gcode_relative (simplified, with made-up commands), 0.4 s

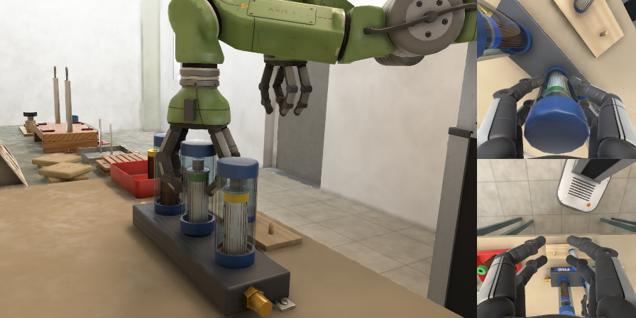R 330 -163 221, 0 0 -100, -34 94 0, 32, tips 19 -24 146, 18 24 146, -18 24 147, -18 -24 147. L 539 64 122, 0 0 -100, -90 43 0, 35, tips 20 25 145, 18 -26 145, -18 -26 145, -18 26 145. Base. Camera 617 707 300, -21 -95 -21, -98 21 3

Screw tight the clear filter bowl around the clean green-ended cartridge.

T1 G91 G1 X0.0 Y0.0 Z0.0 A0.0 B0.0 C0.0 S32.7
T2 G91 G1 X0.2 Y0.1 Z-0.6 A-0.4 B0.3 C-48.4 S20.7
T2 M100 (index) 1.0 -0.3 0.3
T2 M100 (middle) 1.0 -0.9 1.2
T2 M100 (ring) 1.0 0.0 1.3
